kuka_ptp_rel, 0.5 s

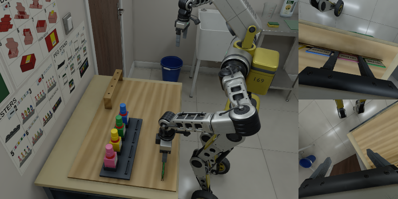R joints 132 32 -109 103 -55 87 -115, 389 -109 295, 0 0 -100, 0 100 0, 110. L joints 64 112 -91 118 87 -64 25, 221 495 37, 0 0 -100, -31 95 0, 59. Torso joints 440. Base. Camera 19 1125 899, 32 -70 -64, -90 -43 2

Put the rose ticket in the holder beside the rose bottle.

R: PTP_REL {A1 0.06, A2 0.13, A3 0.01, A4 0.15, A5 0.00, A6 -0.01, A7 0.03}
L: PTP_REL {A1 1.24, A2 -8.04, A3 9.31, A4 -17.94, A5 6.43, A6 -10.24, A7 -10.53}
L: GRIP(49.2)
